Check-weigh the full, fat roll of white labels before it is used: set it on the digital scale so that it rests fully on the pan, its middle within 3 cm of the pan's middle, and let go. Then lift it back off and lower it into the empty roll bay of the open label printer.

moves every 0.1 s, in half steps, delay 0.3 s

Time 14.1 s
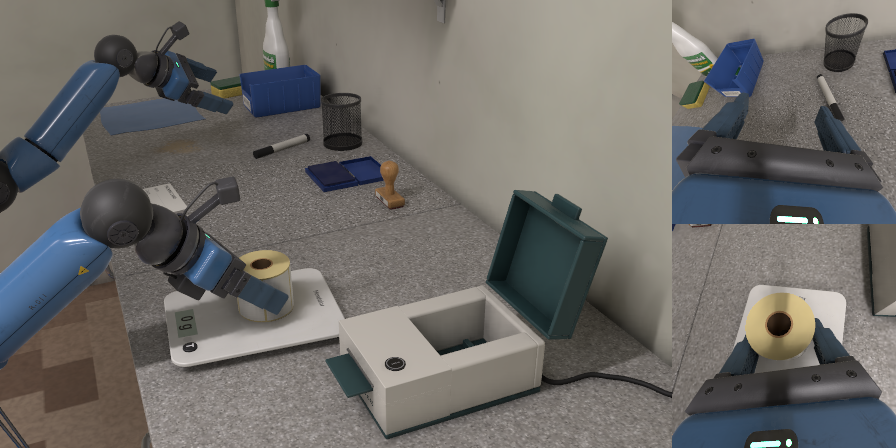C527 R472625452559570541557500418072e371624413 L437606613568548556539540417094e348619533

hold
hold
hold
hold
hold
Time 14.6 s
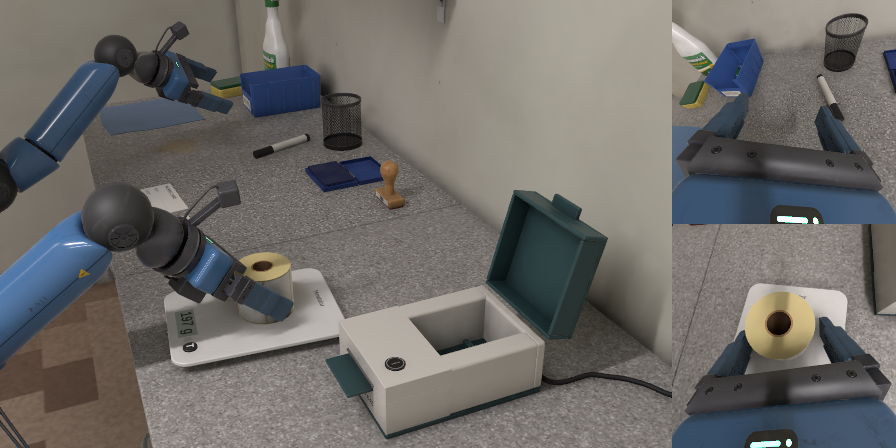C527 R472626452559570541557500418094e370624412 L437606613568548556539540417094e348619533

R494496496503502497500
R486494493507504490500
R477488488512506482500
R469482483515508476500
R466480482517510475500
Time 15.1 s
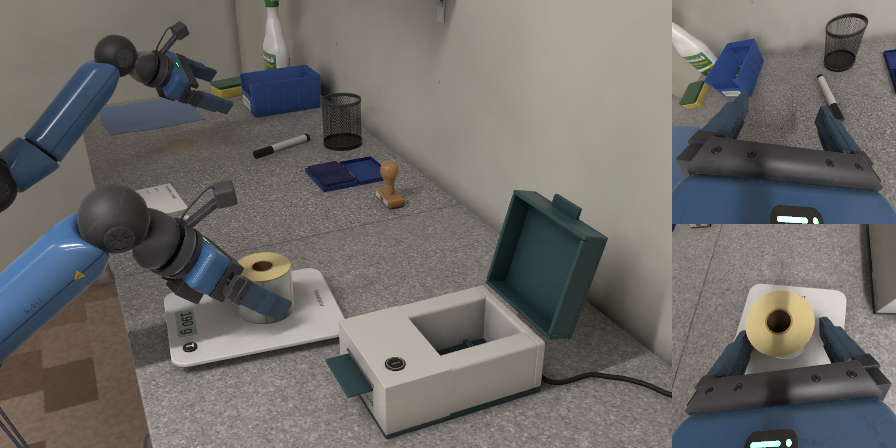C527 R472625452561568541556500417094e369625412 L437606613568548556539540417094e348619533

R469482483515510476500
R476486486511508480500
R484490489509504485500
R491496495
hold
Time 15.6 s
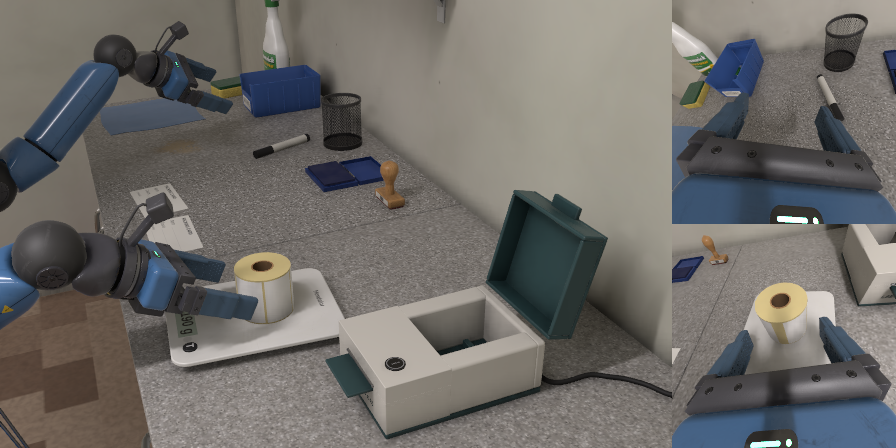C527 R463621447577547544549500413094e347623408 L437606613568548556539540417094e348619533

hold
R514504507500502500500
R526512515
R536518521
R540520522
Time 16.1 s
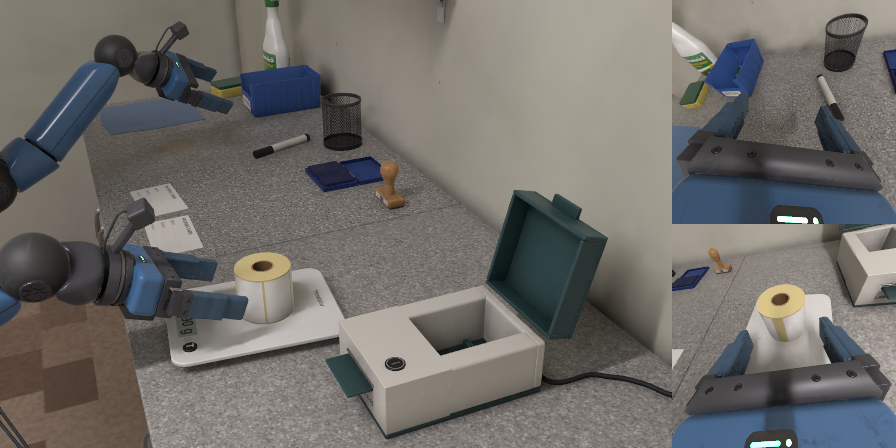C527 R462620447579542544548500412094e341622407 L437606613568548556539540417094e348619533

R531516517
R518510512
R509504505
hold
hold
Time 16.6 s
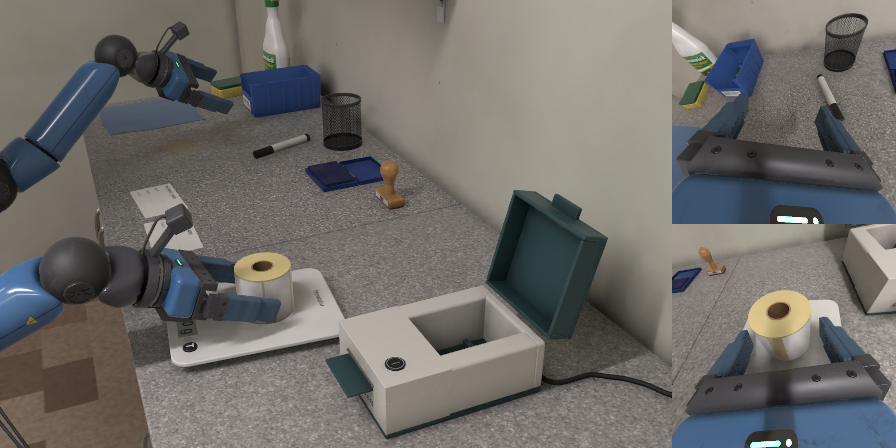C527 R471625452580542543548500412094e350624408 L437606613568548556539540417094e348619533

hold
R500500500500500500467
hold
hold
hold
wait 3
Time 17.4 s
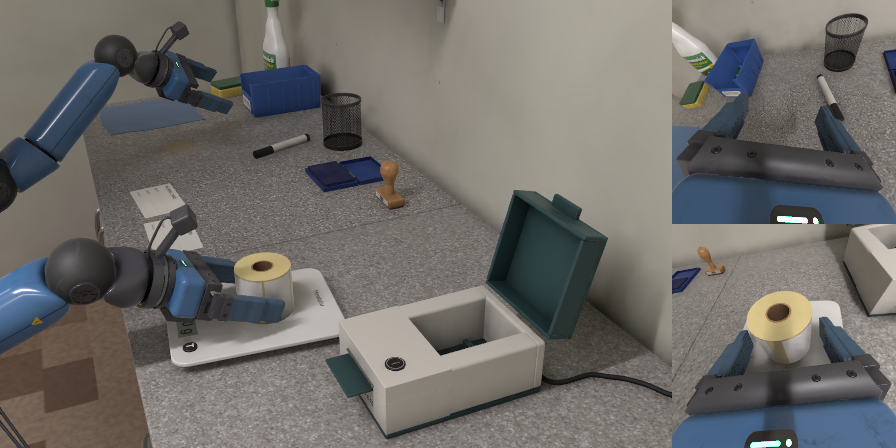C527 R472625452580542543548500412093e351624408 L437606613568548556539540417094e348619533

hold
R499492498498500501500
R499478498494498501500
R504460498484494498500
R507444497469490499500
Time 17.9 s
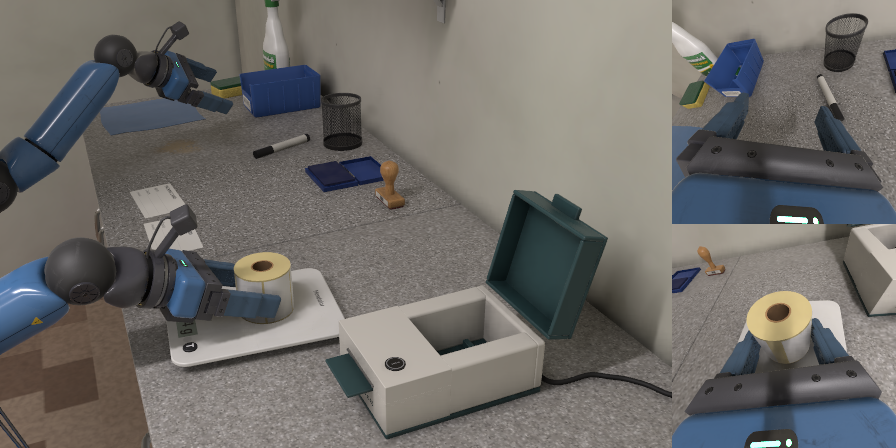C527 R472625452580542543548500412071e351624408 L437606613568548556539540417094e348619533

R514436492459488501500
R520436487454486501500
R529442483451484502500
R540450478451484504500
R550462474452482506500
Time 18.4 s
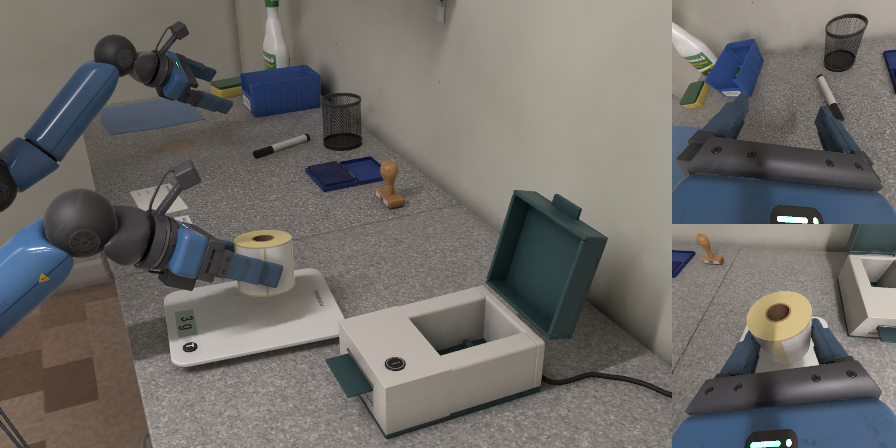C527 R474614451577552538554481418071e363625411 L437606613568548556539540417094e348619533

R555474471452482506500
R558484468453482508500
R560490467452480510500
R562494468453478512500
R564494467456478513500
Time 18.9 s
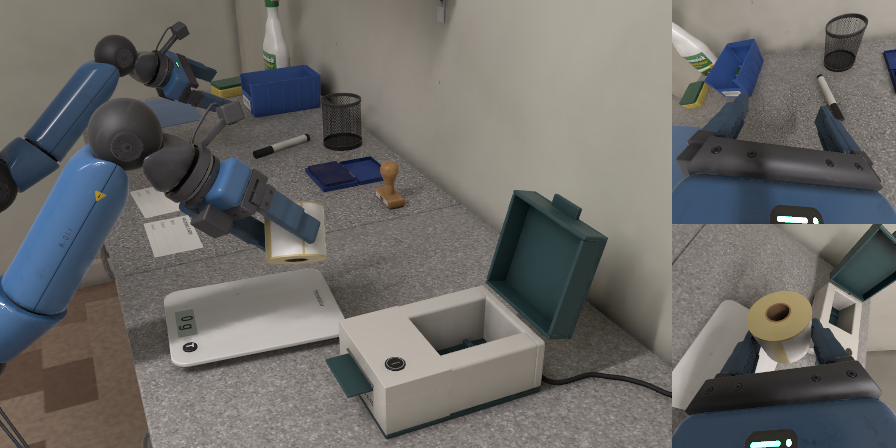C527 R485602444568570522567451445071e393620418 L437606613568548556539540417094e348619533

R563494465457478517500
R564496467458478519500
R567496468458478519500
R567496468459478520500
R569496467460476524500
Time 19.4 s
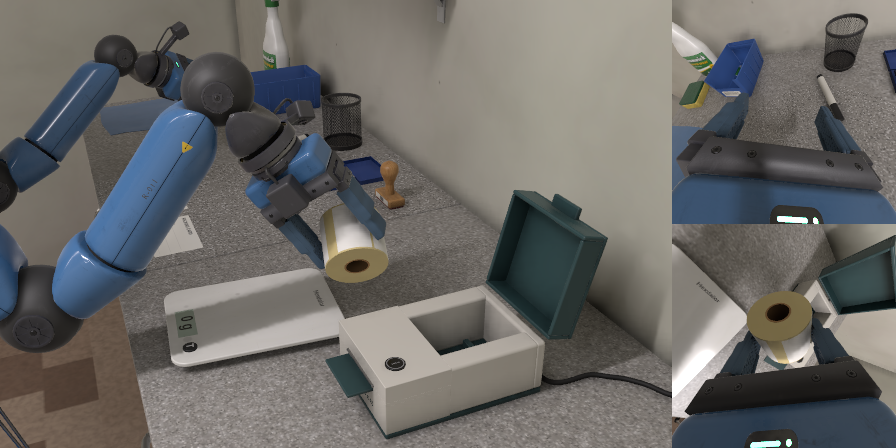C527 R503601434555584500583446484071e415608422 L437606613568548556539540417094e348619533

R569498467464476527500
R565502469466478526500
R560512471471480524500
R545518478480486520500
R527518486490492511500
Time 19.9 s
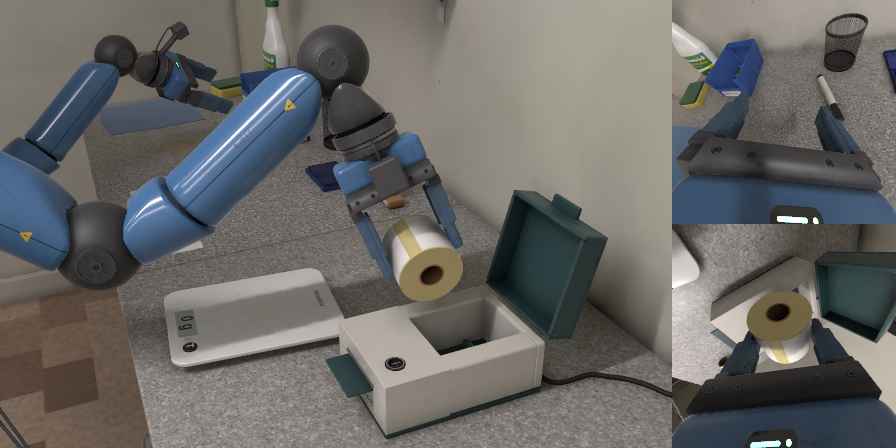C527 R522601425536590477592468521071e434589425 L437606613568548556539540417094e348619533

R511512495495496502500
R502504499
hold
hold
hold
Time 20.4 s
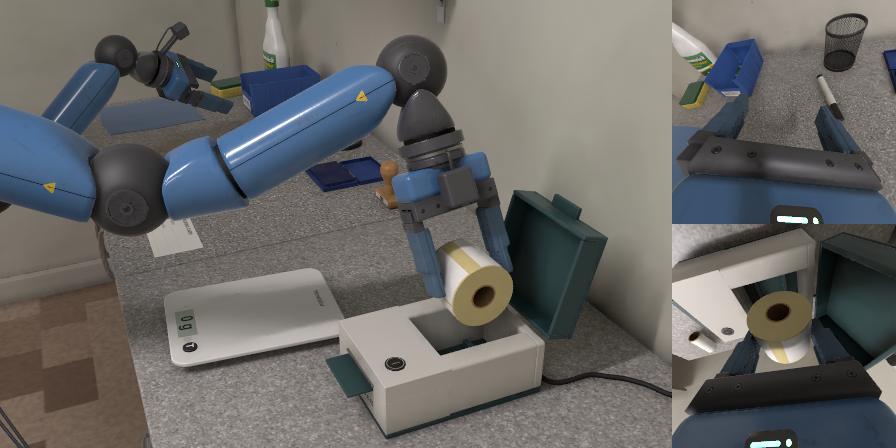C527 R533605419525590465593488536071e443576426 L437606613568548556539540417094e348619533

R498520501
R496540500
R497546499
R498544501
R498540501
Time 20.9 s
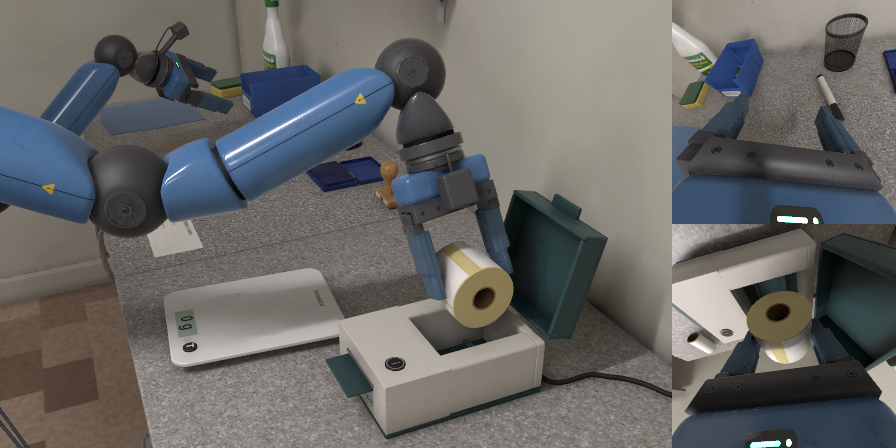C527 R533607420526590465593488536071e442577426 L437606613568548556539540417094e348619533

R500534500
R503526501
R503522503
R501518502
R500514500
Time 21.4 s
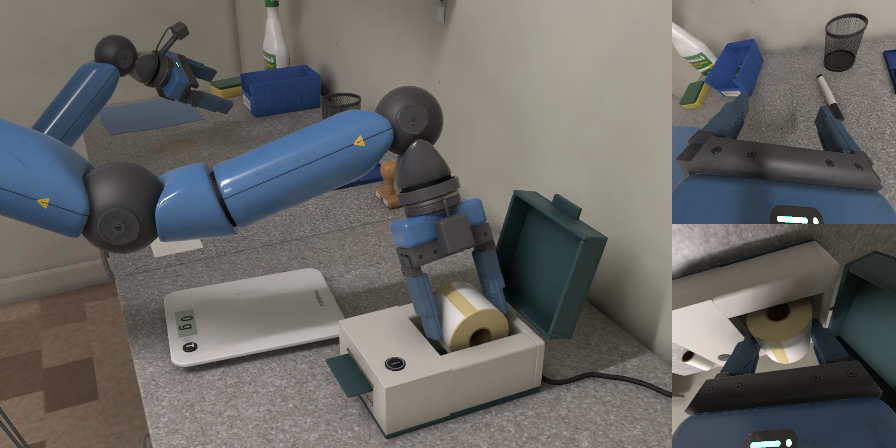C527 R532619420525590465593488536071e440581425 L437606613568548556539540417094e348619533

hold
hold
hold
hold
hold
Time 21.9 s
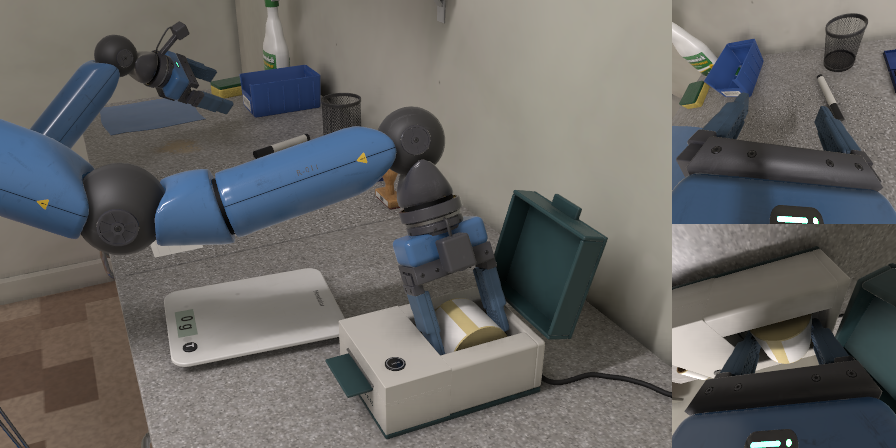C527 R533624420526590465593488536071e440581425 L437606613568548556539540417094e348619533

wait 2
R498498501500500500510
R498498501500500500503
R500494500
R499486498
R499474498
R500456500
R494448501501500497520
R490442498503500497500
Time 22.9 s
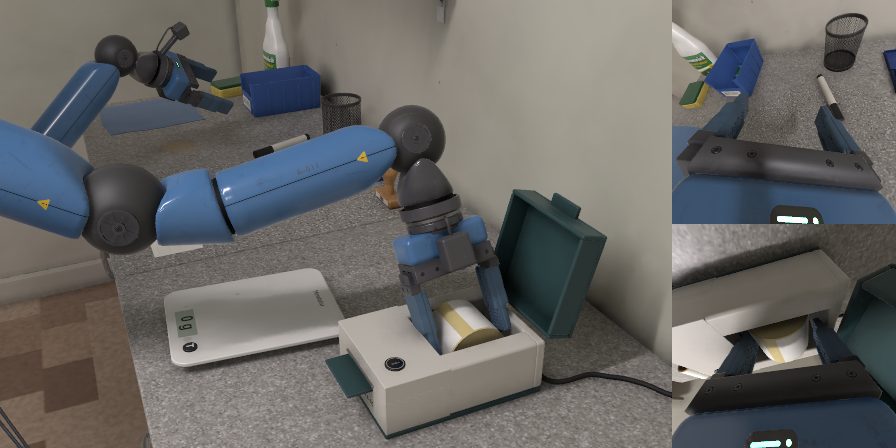C527 R533623420525590465593488536073e440581426 L437606613568548556539540417094e348619533

R482440493503500492500
R470438487505500487500
R457446482508500483500
R449454479508502479500
R452468480506502480500
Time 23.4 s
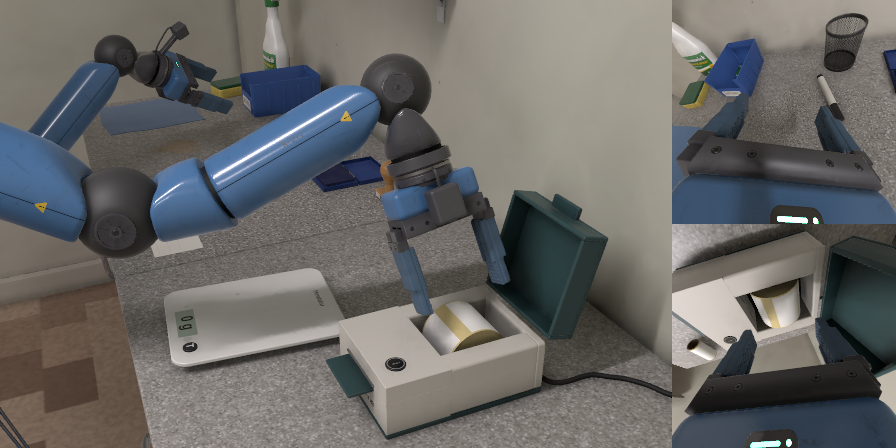C527 R530607419530589467592482536090e440582425 L437606613568548556539540417094e348619533

R465480485506500484500
R479490492503500492500
R491498495
R499502498500500500500
R500500500
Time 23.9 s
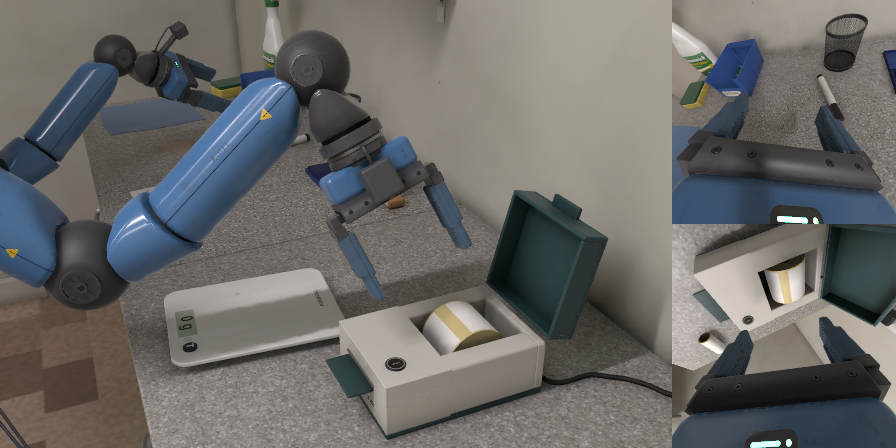C527 R519597414545585473587464534093e430595421 L437606613568548556539540417094e348619533

hold
hold
hold
hold
hold
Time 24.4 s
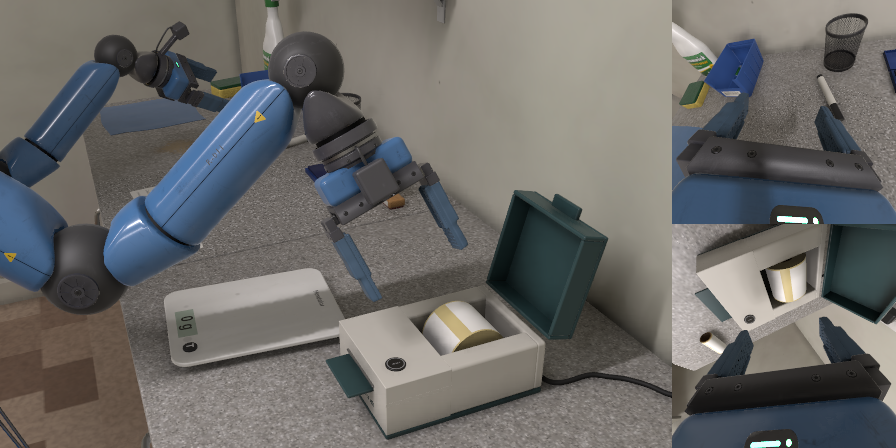C527 R518597414545585473587464534093e429596421 L437606613568548556539540417094e348619533

hold
hold
hold
hold
hold
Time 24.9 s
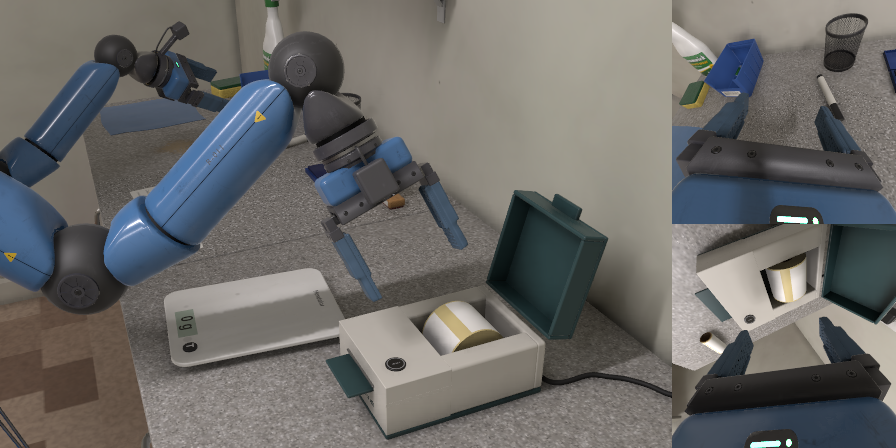C527 R518597414545585473587464534093e429596421 L437606613568548556539540417094e348619533

done
